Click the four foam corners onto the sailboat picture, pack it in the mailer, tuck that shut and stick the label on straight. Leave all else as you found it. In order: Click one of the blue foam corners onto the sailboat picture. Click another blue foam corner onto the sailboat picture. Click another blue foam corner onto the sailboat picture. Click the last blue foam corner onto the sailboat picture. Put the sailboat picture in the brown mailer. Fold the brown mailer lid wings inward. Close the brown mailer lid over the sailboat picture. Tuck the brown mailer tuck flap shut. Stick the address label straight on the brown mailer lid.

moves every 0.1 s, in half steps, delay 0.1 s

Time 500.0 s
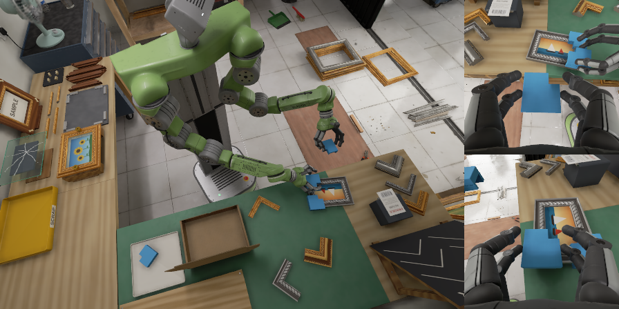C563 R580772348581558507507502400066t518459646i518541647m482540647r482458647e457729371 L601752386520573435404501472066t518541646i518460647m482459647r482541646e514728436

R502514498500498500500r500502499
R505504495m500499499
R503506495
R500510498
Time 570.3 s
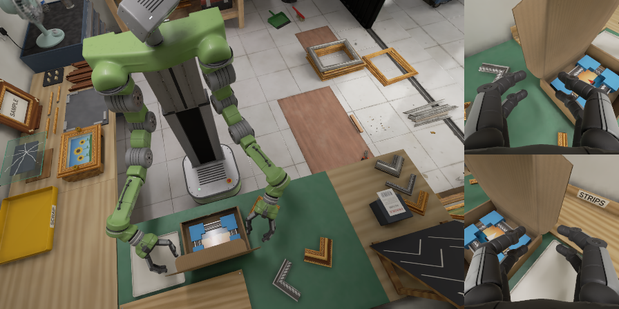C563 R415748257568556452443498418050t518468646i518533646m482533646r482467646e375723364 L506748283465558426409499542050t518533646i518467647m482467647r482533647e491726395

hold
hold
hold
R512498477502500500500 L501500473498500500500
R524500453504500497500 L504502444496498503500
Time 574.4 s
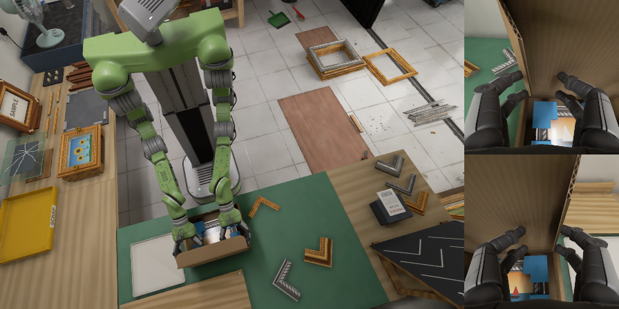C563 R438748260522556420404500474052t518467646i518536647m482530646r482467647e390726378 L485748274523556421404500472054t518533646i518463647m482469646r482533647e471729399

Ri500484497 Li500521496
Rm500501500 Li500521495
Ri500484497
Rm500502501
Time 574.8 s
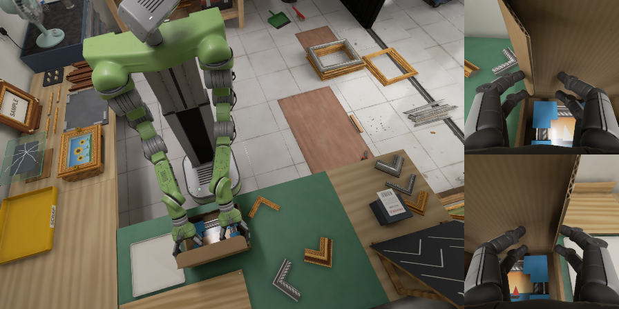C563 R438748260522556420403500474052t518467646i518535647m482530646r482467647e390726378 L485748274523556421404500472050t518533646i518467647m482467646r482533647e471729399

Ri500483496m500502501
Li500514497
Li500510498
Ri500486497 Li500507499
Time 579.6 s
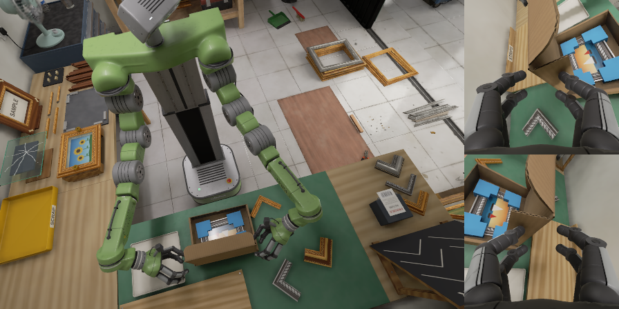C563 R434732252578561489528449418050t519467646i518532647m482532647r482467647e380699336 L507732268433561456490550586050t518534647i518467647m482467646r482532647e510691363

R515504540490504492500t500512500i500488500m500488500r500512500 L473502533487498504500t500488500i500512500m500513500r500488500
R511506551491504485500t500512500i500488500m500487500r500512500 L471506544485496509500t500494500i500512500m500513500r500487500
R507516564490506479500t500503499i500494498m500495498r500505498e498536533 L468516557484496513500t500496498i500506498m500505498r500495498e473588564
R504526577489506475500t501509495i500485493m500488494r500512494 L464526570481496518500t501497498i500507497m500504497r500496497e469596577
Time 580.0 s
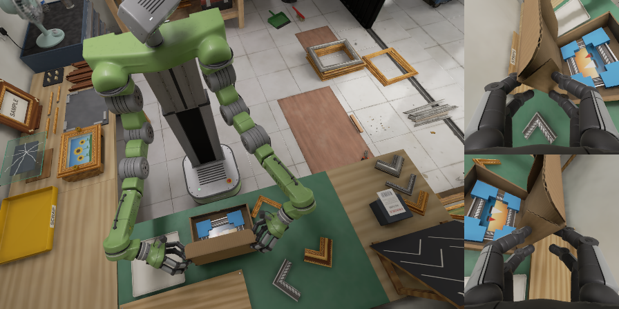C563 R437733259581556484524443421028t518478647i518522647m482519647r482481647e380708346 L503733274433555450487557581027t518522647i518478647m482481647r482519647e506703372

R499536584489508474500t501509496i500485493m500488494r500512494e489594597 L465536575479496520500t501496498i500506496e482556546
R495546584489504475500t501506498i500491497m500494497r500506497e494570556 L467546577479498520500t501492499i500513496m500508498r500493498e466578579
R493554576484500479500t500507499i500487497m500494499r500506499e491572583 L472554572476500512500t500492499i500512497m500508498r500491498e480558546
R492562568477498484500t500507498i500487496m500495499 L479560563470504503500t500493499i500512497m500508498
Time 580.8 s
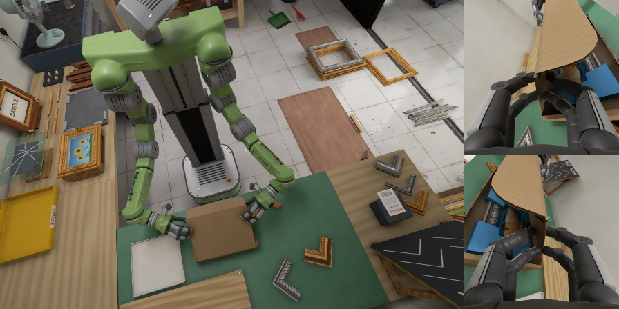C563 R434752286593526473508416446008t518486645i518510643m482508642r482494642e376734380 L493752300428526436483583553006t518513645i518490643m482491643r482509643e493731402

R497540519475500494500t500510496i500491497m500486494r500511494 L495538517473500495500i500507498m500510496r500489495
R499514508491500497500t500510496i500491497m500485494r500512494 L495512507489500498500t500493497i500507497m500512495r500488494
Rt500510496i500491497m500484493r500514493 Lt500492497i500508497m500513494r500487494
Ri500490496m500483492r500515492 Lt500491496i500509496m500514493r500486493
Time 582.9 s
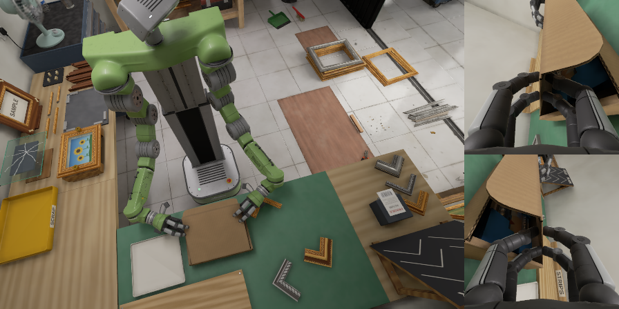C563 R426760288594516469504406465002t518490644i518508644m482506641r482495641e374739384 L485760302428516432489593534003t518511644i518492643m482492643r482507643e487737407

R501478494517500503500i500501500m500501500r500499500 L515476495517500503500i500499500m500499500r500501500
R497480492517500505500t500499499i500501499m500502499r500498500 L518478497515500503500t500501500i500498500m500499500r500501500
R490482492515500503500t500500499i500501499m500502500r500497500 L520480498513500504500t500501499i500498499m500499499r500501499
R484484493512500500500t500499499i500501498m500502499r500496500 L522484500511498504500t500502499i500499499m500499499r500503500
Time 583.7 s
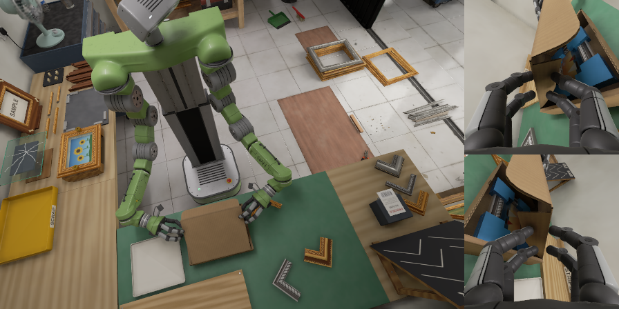C563 R423754284593522471504415448030t518476645i518522645m482519644r482483644e373735379 L493754300428522434482585549031t518525646i518478646m482479645r482519645e492733403

R447480479519508491500t500498501i500504501m500507501r500492501 L558482504513492516500t500517500i500480500m500481500r500522500
R430478472523510490500t500503501 L580476504517490517500t500514500i500484500m500482500r500521500
R439480476516510501500i500497500m500502500 L575474497522482520500t500515500i500484500m500482500r500520500
R472488489505506517500i500498500 L548474483529474523500t500518500i500484500m500481500r500519500
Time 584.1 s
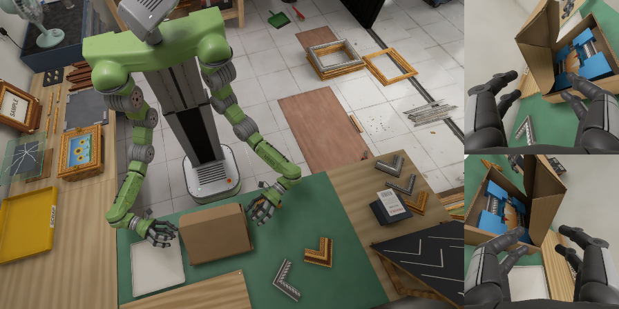C563 R411750280593520468495423437053t518466647i518535646m482532646r482468646e370733375 L506750301429520432469577555083t518550646i518451646m482453647r482546647e499729401

R494492499496504525500 L526474475533470525500t500518500i500483500m500482500r500519500
R501494504493504528500 L519474472533468527500t500510501i500486500m500486500r500515500
R501496504493504530500 L521474472533466527500t500506500
R501496504495504529500 L521476472533466527500t500503500m500497500
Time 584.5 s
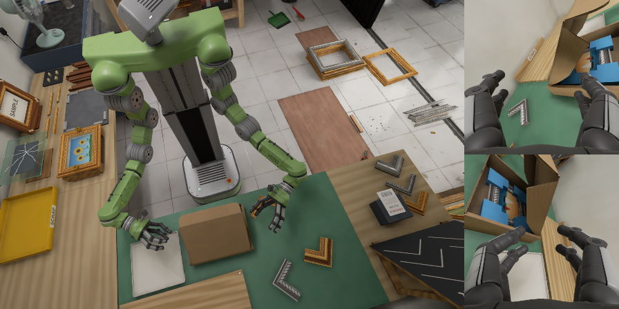C563 R407749278587534465505423437050t518467647i518533646m482532646r482468646e370731376 L514745295440525424444556562125t518571647i518430647m482430647r482571647e499726400

R502498502495504529500 L521474470533468525500t500501500
R502498502495504529500 L521476470535468524500r500499500
R502496502495504529500 L521474472535468526500
R501496504495504527500 L521474472533466527500
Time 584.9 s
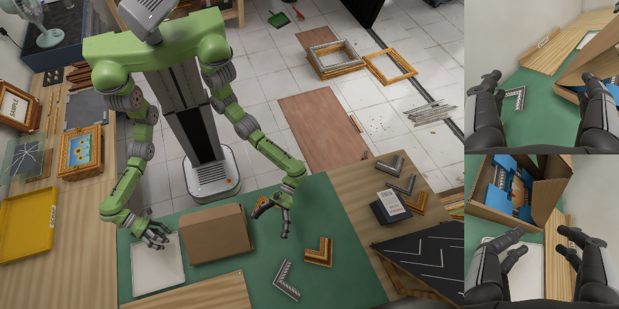C563 R408749278576551460520423439050t518467647i518533646m482532646r482468646e372730378 L519740288453535419422527556126t518573647i518427647m482427647r482573647e499722399

R501496504495504527500 L523472471533466525500
R501496504495504529500 L521474470533468525500
R502496502495504529500 L521472470535468526500
R502498502495504527500 L521474470535468526500
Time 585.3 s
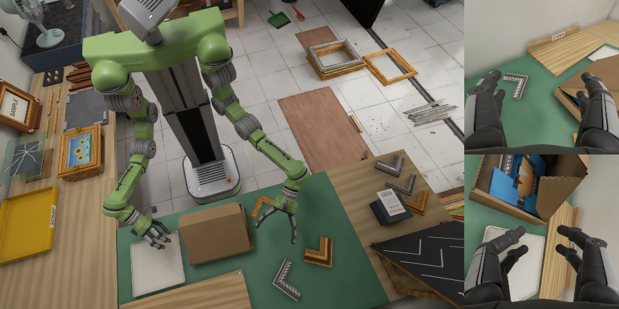C563 R407749278563564456534427441050t518467647i518533646m482532646r482468646e374730380 L524735282465547419408498539126t518573647i518427647m482427647r482572647e500714394

R502496502493504528500 L523474469535466526500
R501498504495504529500 L523474469533466525500
R501498504496504521500 L515478479524476518500
L507488493512488508500
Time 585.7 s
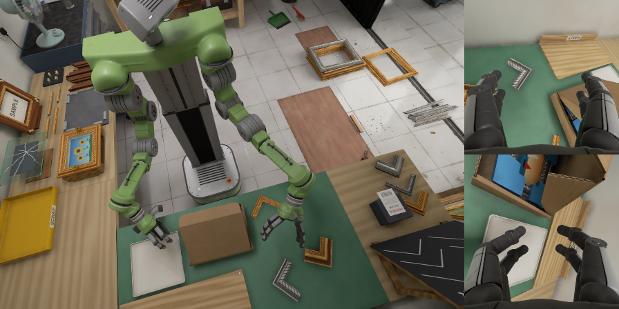C563 R407749278547574452547433443050t518467647i518533646m482532646r482468646e377729381 L530731275473561426405473512126t518573647i518427647m482427647r482573647e503702385

R498498502500500502500
hold
hold
hold
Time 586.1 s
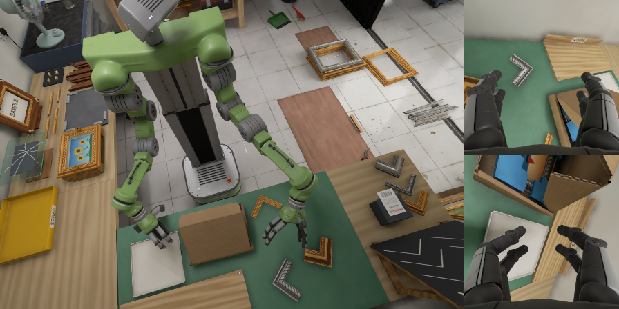C563 R407749278543576451550435443050t518467647i518533646m482532646r482468646e377729381 L531729274474564428405469506126t518573647i518427647m482427647r482573647e504699383

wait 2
R498498502 L498500502
Le506522491
Le506520491
Le504516491
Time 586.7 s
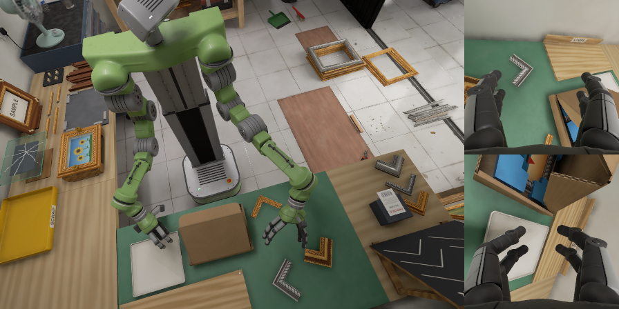C563 R407749278543576451550435443050t518467647i518533646m482532646r482468646e377729381 L531730274475564428405469506126t518573647i518427647m482427647r482573647e504700383

Le505514493
Le505514493
Le505516493
B499501499
B496507491
B491517477
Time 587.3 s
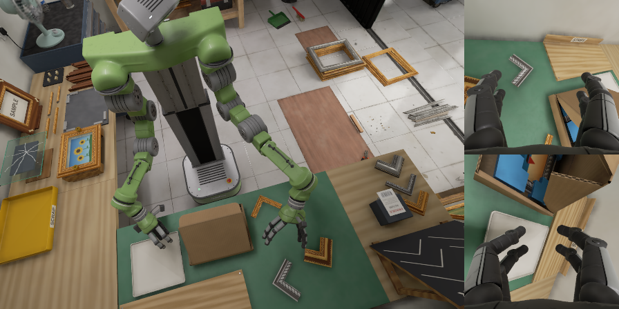C563 R407749278543576451550435443050t518467647i518533646m482532646r482468646e377729381 L531730273474564428405469506126t518573647i518427647m482427647r482573647e504700383

B485529461
B480540448
B477548438
B474553431
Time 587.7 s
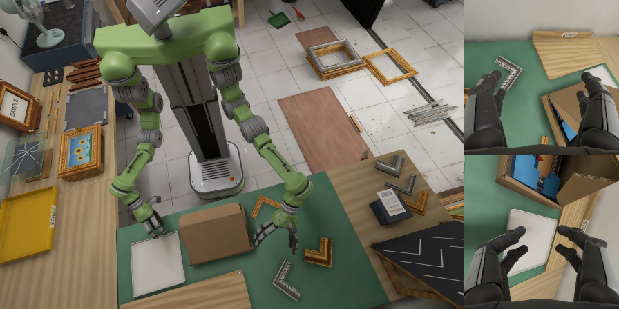C563 R398749291537576446542435437050t518467647i518533646m482532646r482468646e381729394 L520730270466564432407469518126t518573647i518427647m482427647r482573647e507700383

B473555428
B474554428
B476551432
B479545440
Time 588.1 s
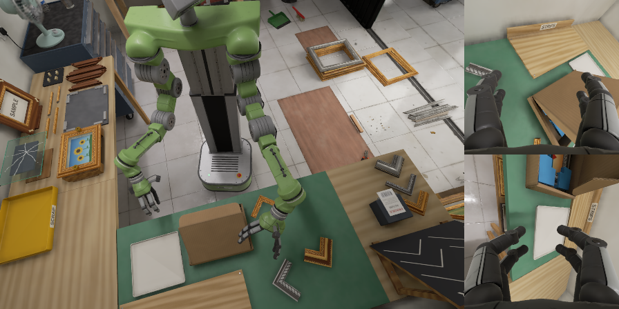C563 R389748315524576439528434430050t518467647i518533646m482532646r482468646e393729419 L504729270452564440413469537126t518573647i518427647m482427647r482573647e514700381

B482536451
B487526465
B492515480
hold
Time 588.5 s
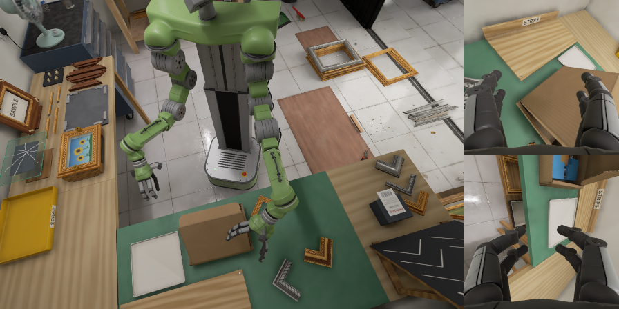C563 R386748330516576436519435427050t518467647i518533646m482532646r482468646e404729434 L494730270444564447418469548126t518573647i518427647m482427647r482573647e518700379

hold
hold
hold
hold
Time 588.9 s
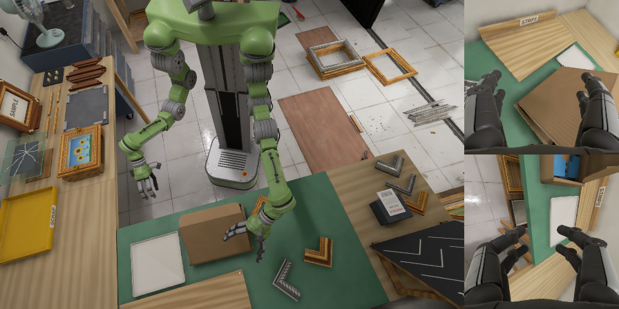C563 R384749330516576437518435426050t518467647i518533646m482532646r482468646e405729436 L491730269444564448418469549126t518573647i518427647m482427647r482573647e518700379

hold
hold
hold
hold
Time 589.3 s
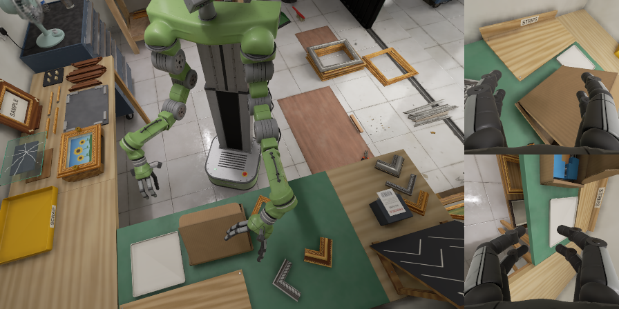C563 R385749331516576436518435427050t518467647i518533646m482532646r482468646e405729436 L493730270444564447418469549126t518573647i518427647m482427647r482573647e519700379

hold
R536508498t500506500i500495500m500495500r500505500 L465516486
R578514492t500511500i500490500m500490500r500510500 L434534469500502500500
R594518489t500513499i500488500m500488500r500512500 L418542460
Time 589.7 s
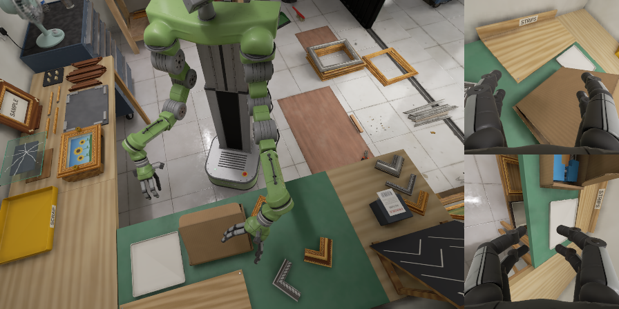C563 R390750330516576437518435426045t518470647i518531646m482530646r482470646e406729436 L487732267444564448419469549126t518573647i518427647m482427647r482573647e518700378

R594518489t500512499i500488500m500488500r500511500e513504506 L418542460e464502458
R592520494t500505500i500495500m500495500r500504500 L426548471500502500500
R591520498t500503500i500495500m500495500r500504500 L440552484
R591518500500502498500i500497499m500497499r500503499e511504506 L464552502500500500500e482522491
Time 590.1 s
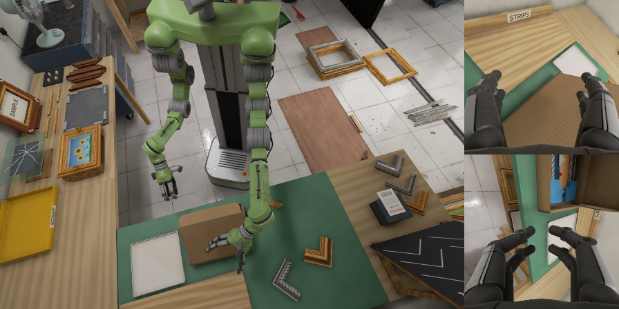C563 R410754327515576437518435426021t518483646i518519647m482519646r482481646e412731439 L472743259443565449420468550126t518573647i518427647m482427647r482573647e511700370

R594518501t500508497i500488496m500488496r500512496e510498500 L485554517502500500500e491532504
R594518505t501500500i500499500m500499500r500500501 L494550521
R592518506498500500500t500505498i500492498m500493498r500507498 L495542519
R591520508t500497502i500504502m500504502r500497502 L497540517
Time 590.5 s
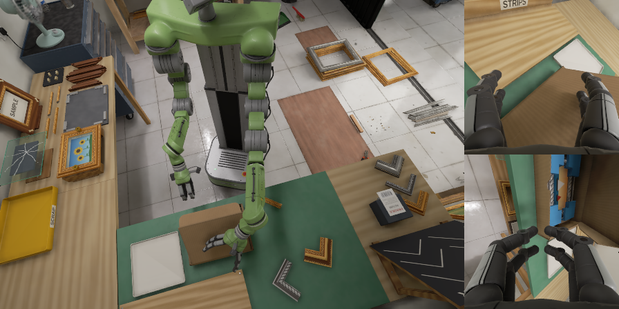C563 R430759327515576436517435426011t519486645i518513645m482512645r482486645e416732441 L468753262443565450420468550126t518573647i518427647m482427647r482573647e508706370

R590520512r500498501 L497536515
R590520516 L497536515
R591518518 L497534515500500500500
R588518525 L497534515r500499500
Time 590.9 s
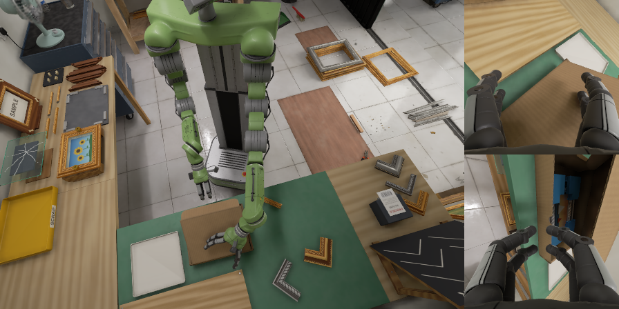C563 R450763330514576436517435426015t518484647i518515646m482515646r482485646e419733442 L467761264443565450420467550126t518573647i518427647m482427647r482574646e508710372

R582518526500500498500 L497532515
R552512517 L498520511
Lr500497501
L499504504r500496501
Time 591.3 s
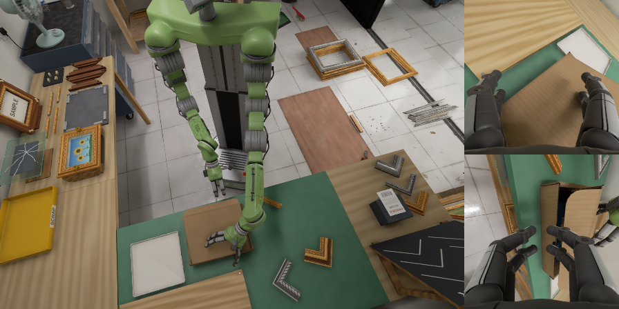C563 R464766334514575436517434426015t518484647i518516646m482515646r482485646e422734443 L467766266442565450420467550126t518573647i518427647m482427647r482575646e508713374

R496498503
R500500500 Lr500496502
R503504483 Lr500495502
R506510466 Lm500501500
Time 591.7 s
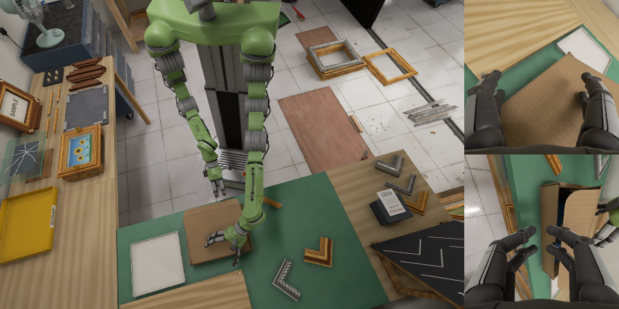C563 R464767333515575436517434426015t518484647i518516646m482515646r482484646e422734442 L467766266443565450420467550126t518573647i518427647m482426647r482575646e508713374

R507514462 Lr500495502
R506516468
R506516475 Lm500501500
R504512475 Lr500494502
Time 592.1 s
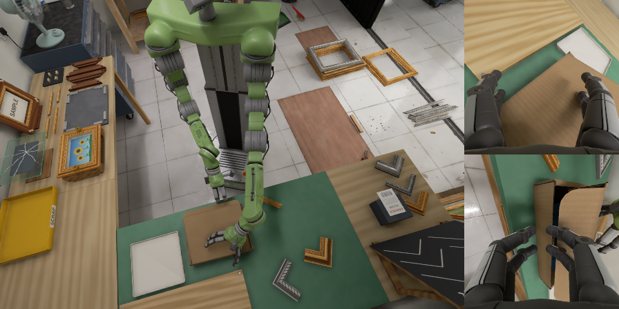C563 R465770325515576436517435426014t518484647i518515646m482515646r482484646e425733436 L467766266442565450420467550126t518573647i518427647m482427647r482574646e508713374

R506508475496500501500m500502501
R505502473492500499500i500502501 Lr500494502
R504490479483500495500i500503501m500503501
R503478485474500492500m500504501
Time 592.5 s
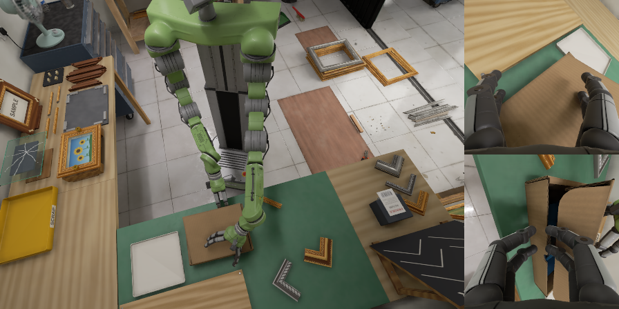C563 R467771320515573433516431429013t518484647i518514646m482514646r482484646e427733432 L467766266442565450420467550126t518573647i518427647m482427646r482574646e508713374

R503472491470500493500 L499506504r500494503
R501470494470500493500i500504502m500505502
R500482498481500495500i500505502m500506502 Lr500493503
R500492498
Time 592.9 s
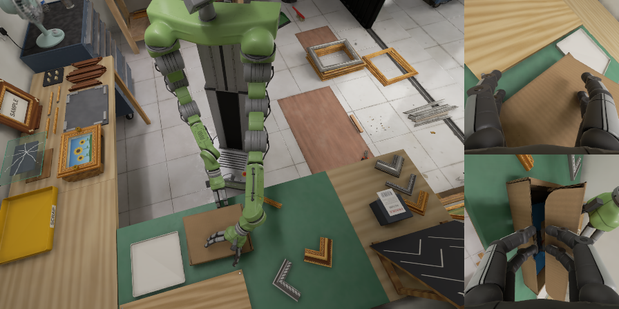C563 R467766318518558420513418444014t518484647i518514646m482514646r482484646e425737437 L467766266442565450420466550126t518573647i518427647m482427646r482574647e508713374

Ri500506502m500506502
Rm500507502 Lm500500501
hold
hold
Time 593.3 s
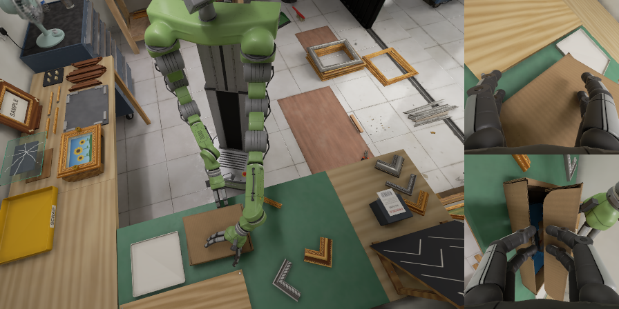C563 R467766318519556419512417445014t518484647i518515647m482514646r482484646e424737438 L467766266442564450420466550126t518573647i518427647m482426646r482573647e508713373

R500510500498502500500i500506502m500507502 L497510505495500495500r500493502
R500520500496502499500i500506501 L497510507489500494500
R498526502496500499500i500506501 L497512509484500493500
R499526504496500499500 L497512509482500493500r500493502
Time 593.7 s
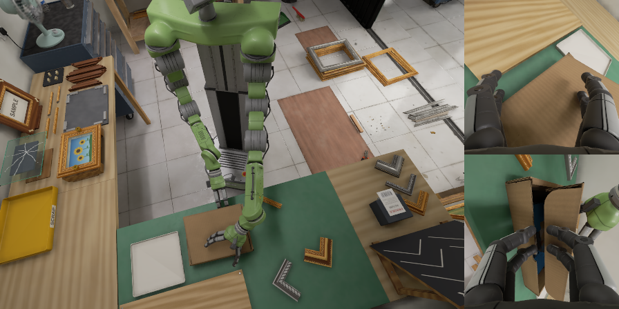C563 R467768318518554418512416447016t518484647i518516647m482516647r482484646e424738439 L467766266443563447420469551126t518573647i518427647m482426647r482573647e508714375

R497524505 L497514509482500493500m500503501
R497518507m500506501 L497514509482500493500m500503500
R496510513 L497514509481500493500
R496502521m500505501 L497514509478500492500m500502500
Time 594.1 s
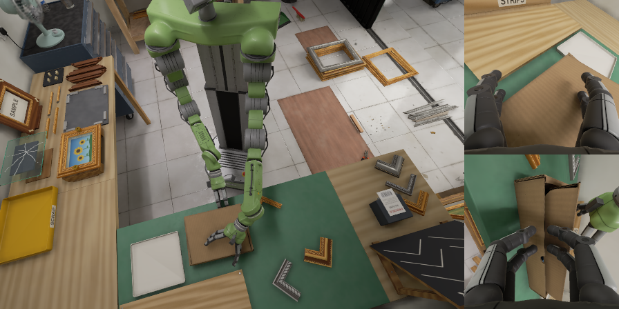C563 R467773319518553417511415448017t518484647i518517647m482517647r482484646e423740441 L467767267444558440419478554126t518573647i518427647m482427647r482574646e508720380

R493490528e490510524 L497514509478500492500e497518519
R490486536i500499500m500499500 L497514507479500494500
R491480540i500496499m500496499 L497514509479500494500
R493480538m500495499 L497512507481498493500
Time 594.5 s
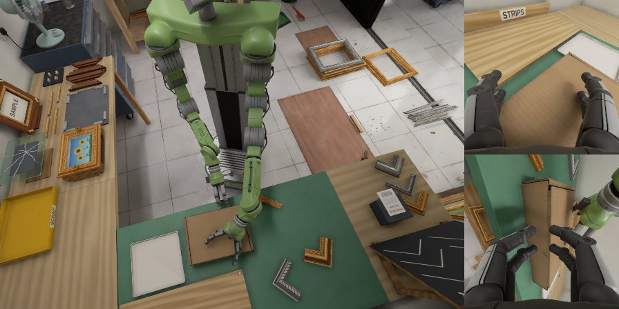C563 R465771325519553417511415448020t518484647i518520648m482520648r482484646e421741446 L466768268446550432419490557126t518573647i518427647m482428646r482573646e507724386

R496486521 L499510504487498496500m500501501
R497496507 Lm500500501
Ri500499500 Lm500499500
hold
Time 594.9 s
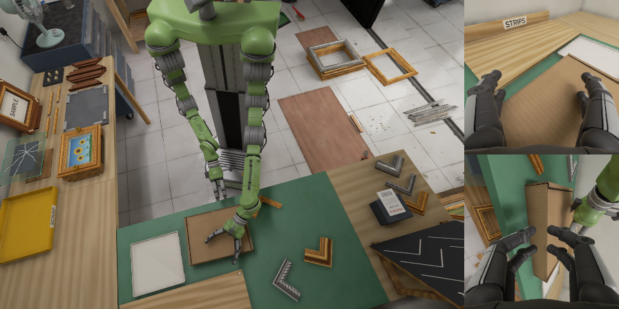C563 R465768329519553417511415448017t518484647i518517647m482516647r482484646e419741450 L466768268447545429418494557126t518573647i518427647m482427647r482573646e507727389

hold
Lr500493503
R480496500503502493500t500506500i500495500m500495500r500504500 L502496502t500495500i500506500m500505500r500492501
R448490495511508480500 L508470501t500490500i500511500m500511500r500488501
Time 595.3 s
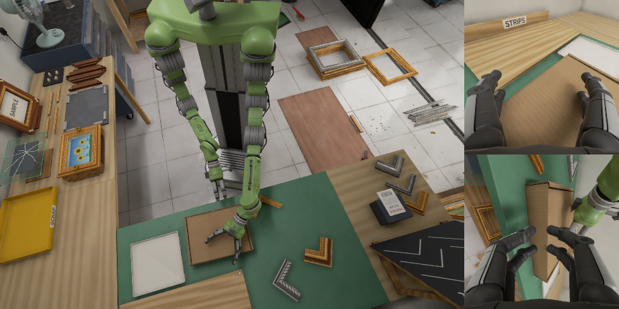C563 R465768329519553417511415448016t518484647i518516647m482516647r482484646e419741450 L467768268446546429418493557126t518572647i518427647m482427647r482573647e507727388

R424486493517510471500t500506500i500495500m500495500r500505500 L514448501492504487500t500489500i500511500m500511500r500488500
R418482494521510468500t500506500i500494500m500494500r500505500 L518444509479512475500t500491499i500511499m500511499r500490499
R418482494521510468500t500506500i500494500m500495500r500505500 L519460515472518466500t500494499i500511499m500511499r500490499
R418482494519512468500i500494500m500494500r500505500 L519476517469520463500t500495500i500511500m500511500r500489500
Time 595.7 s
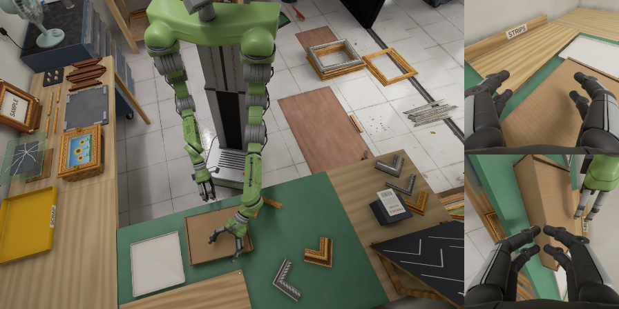C563 R449766327525559423490423437001t518493647i518509647m482509647r482490647e417739451 L470760269448546428422509562101t518559647i518442647m482442647r482558647e508726391

R417484493519512468500r500505500 L519486515467520461500t500494500i500512500m500512500r500488500
R419484490519512468500t500504498i500494497m500495498r500504498 L517494515469520461500t500493500i500513500m500513500r500488500
R417482493519512468500t500505498i500493497m500495498r500505498 L515496514469520461500t500492500i500512500m500512500r500488500
R417482493521512468500 L515498514469522461500t500492500i500512500m500512500r500488500
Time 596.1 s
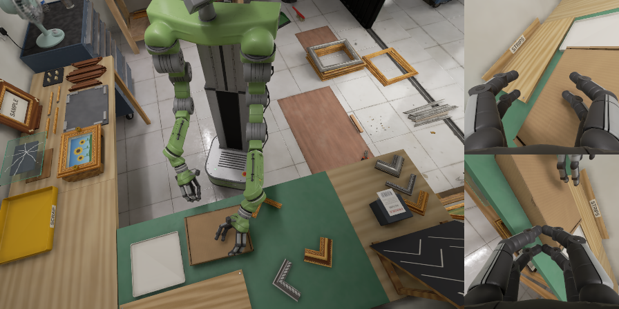C563 R432763326533562429467437429000t518495647i518507647m482506647r482493647e415737447 L474757272450543425440545566079t518552647i518457646m482457646r482544647e510730396

R417484493521510468500t500505498i500493497m500494497r500505498 L515500518469522461500t500491500i500512500m500512500r500488500
R417484493519510468500 L515498518469522461500t500491500i500512500m500512500r500488500
R418484494519512468500 L517498515467520461500t500491500i500512500m500512500r500488500
R419484492521512468500t500504498m500495498 L517498515467520461500t500488500i500512500m500512500r500488500
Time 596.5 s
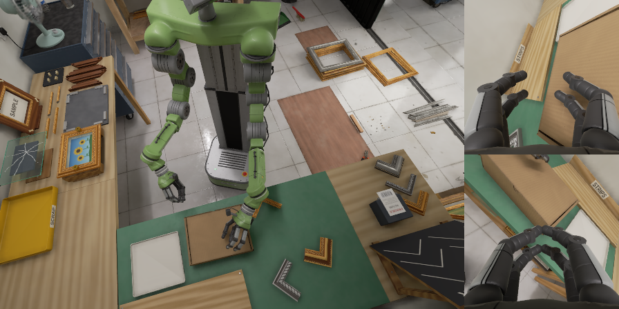C563 R414759324543563435448459425000t518495647i518507647m482506647r482493647e410733438 L477757275450540423468573560054t518541647i518470647m482470647r482530647e511734400

R419484492521512468500i500494497 L515500516469522461500t500488500i500505500m500505500r500495500
R417484493519512468500 L515498516469522461500t500488500i500505500m500505500r500495500
R417486493519512468500 L517498515469520461500t500488500i500503500m500503500
R418484494519510468500t500503498 L517498515469520461500t500497499i500507498m500507498r500493498
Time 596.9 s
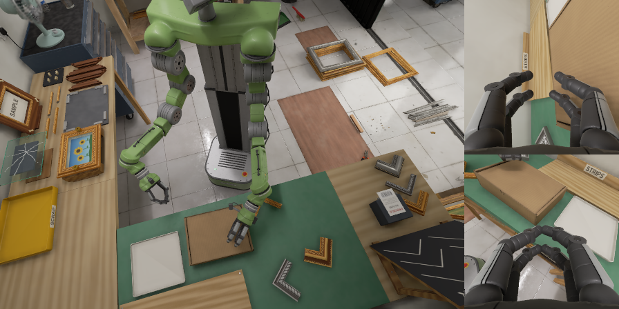C563 R397756322553560440435484426000t518495647i518507647m482506647r482493647e401727429 L481757278449536422500591542031t518526647i518479647m482479647r482521647e512737404

R437486497516508475500r500504498 L513500514476516470500t500498500i500502500m500501500r500499500
R469492499 L505498507487510486500t500498500m500501500r500499500
Ri500495498 Lt500494499i500504499m500504499r500495499
Rm500496498 Lt500498500i500499500m500499500r500501500
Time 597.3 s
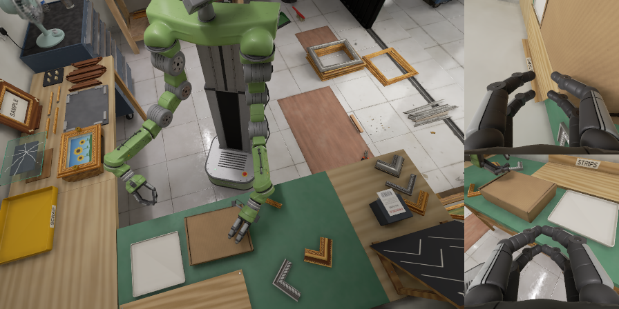C563 R386754321559557443430501428000t518494647i518507647m482506647r482493646e392722421 L482757280447534422519594528023t518521647i518482646m482482646r482518646e513740406

Rt500503498 Lt500499500
Li500497501m500497501
L500498502
L502498502
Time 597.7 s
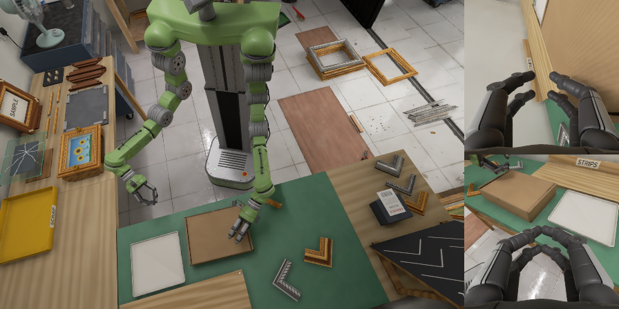C563 R386754321559557443430500428000t518494646i518507647m482506647r482493646e392722421 L483757280447534422519594528022t518519646i518481646m482481646r482518646e513740406

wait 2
Ri500496498
Rt500503499
B500500501
B501502506
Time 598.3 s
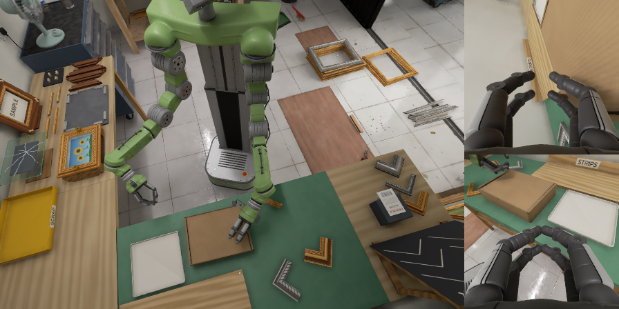C563 R386754321559557443430500428000t518494646i518507646m482506647r482493646e392722422 L483757280447534422519594528022t518519646i518481646m482481646r482519646e513739406

Rr500503498 B502504515
Rm500496498 B503508526
Rt500502498 B505511537
B506514546
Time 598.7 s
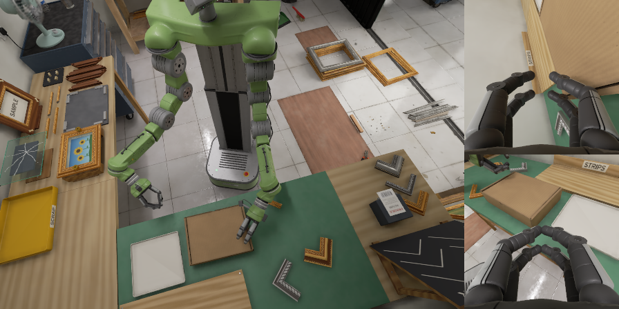C563 R396754316562557446434500424000t518494646i518507646m482506646r482493646e395722417 L495756280452534419518594529022t518519646i518481646m482481646r482519646e517739407

B507516555
B508519563
Rt500503499 B509521569
Rm500497498 B509522574
